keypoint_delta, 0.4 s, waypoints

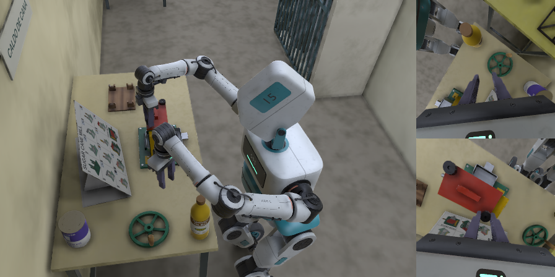R -214 1217 1217, 0 100 0, 50 0 -87, 27. L -110 1173 860, 0 100 0, -62 0 -79, 39. Base. Camera 2251, 3 73 68, 100 -4 0

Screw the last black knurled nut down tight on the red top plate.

R500504500502500496498500504 L500500500 B500500500
